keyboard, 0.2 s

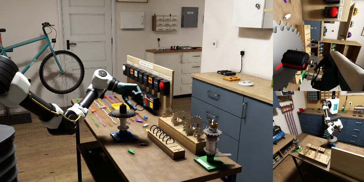R 16 400 1251, 54 59 -60, 78 -8 62, 24, tips 15 18 125, 15 72 126, 7 43 71, -10 41 63, -21 40 57. Base. Camera 581, 0 25 97, 100 -1 0

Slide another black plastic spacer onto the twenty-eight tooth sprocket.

> a21 r11 w14 k7 l4 x15
